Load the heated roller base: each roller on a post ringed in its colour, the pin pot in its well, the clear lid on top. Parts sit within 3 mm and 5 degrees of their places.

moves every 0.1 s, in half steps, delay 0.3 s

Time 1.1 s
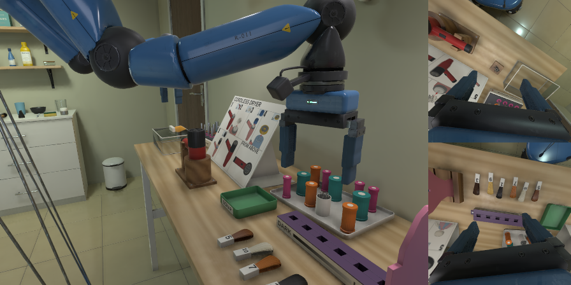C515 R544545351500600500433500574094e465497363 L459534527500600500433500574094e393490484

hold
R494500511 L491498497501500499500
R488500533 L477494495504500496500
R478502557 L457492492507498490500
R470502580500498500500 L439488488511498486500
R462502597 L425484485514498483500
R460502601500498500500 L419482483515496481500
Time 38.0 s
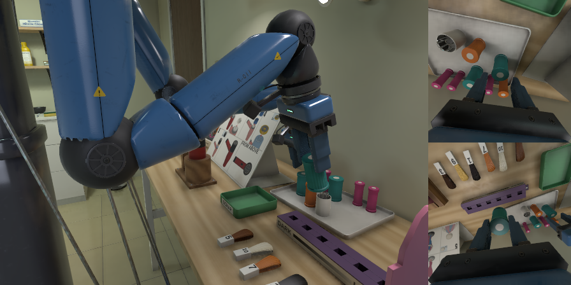C515 R549547366527596512472496596039e468526329 L570578436525596513455500589051e475516431

hold
hold
hold
hold
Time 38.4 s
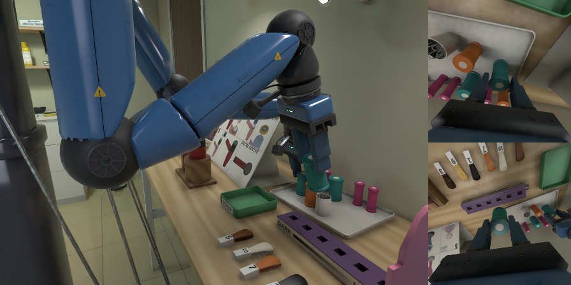C515 R549547366527596512472496596039e468526329 L570584436525596513455500589039e476516431

L490486496
L479468493499504499500
L467446490499508499500
R497498500 L456430488497510500500
L450420485497510500500
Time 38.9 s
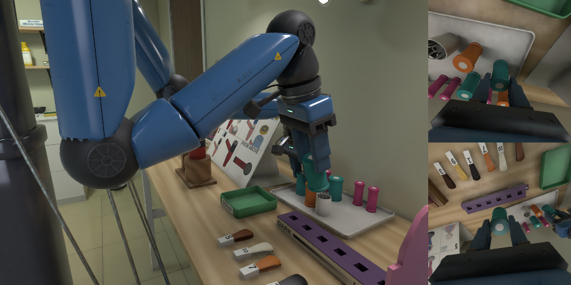C515 R549547366527596512472496596039e468526329 L569583435525596513455500589039e475517431

L449418484497510500500
L449416484499512501500
L449418484499512501500
L452422484497510500500
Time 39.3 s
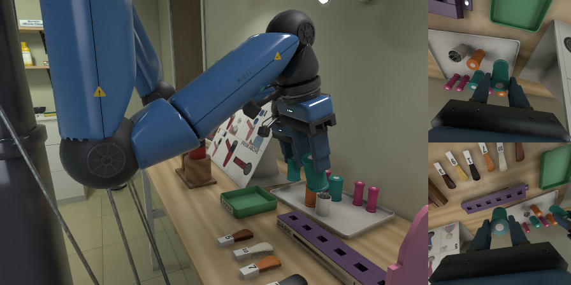C515 R549547366527596512472496596039e468526329 L561571433526596509461502592039e465521431

L456430485497508500500
L466446489499506501500
L479466493
L491482497
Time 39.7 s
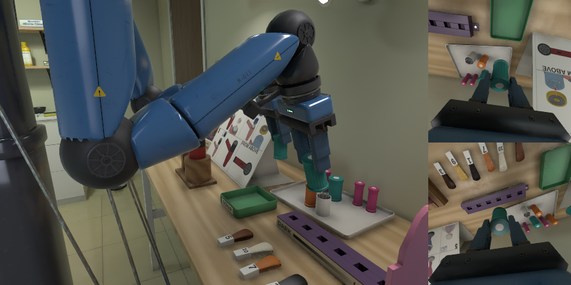C515 R549547366527596512472496596039e468526329 L550553430528596506469503595039e458523431

hold
hold
hold
hold
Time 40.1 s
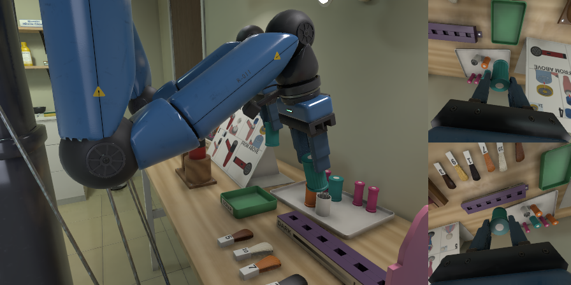C515 R549547366527596512472496596039e468526329 L543542428528596504472504596039e457523430

B501504501
B501510504
B502517506
B503524509
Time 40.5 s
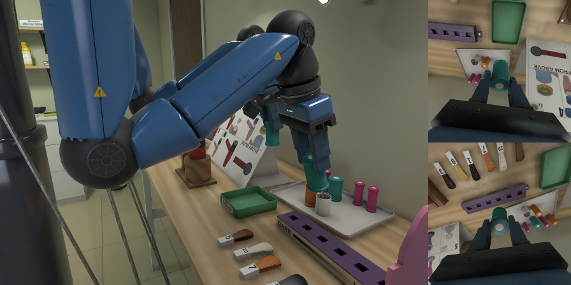C515 R549547366527596512472496596039e468526329 L544542428527596504472504596039e457523430

L497500506 B504531512
B505537514
B506543515
B506548517
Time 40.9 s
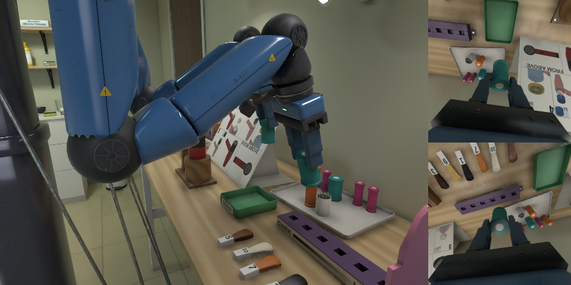C515 R547547374527596512470496595039e467526336 L541542436527596505470504595039e454523438

B506552520
B506556521
B507560522
B508563523
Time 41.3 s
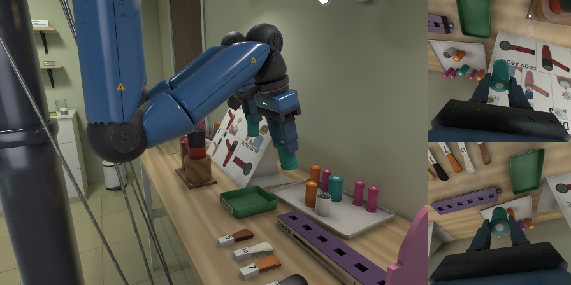C515 R542547398526596513465496594039e464526356 L533542459527596506466504594039e446523457

B508565524
B507567525
B507567525
B508567525
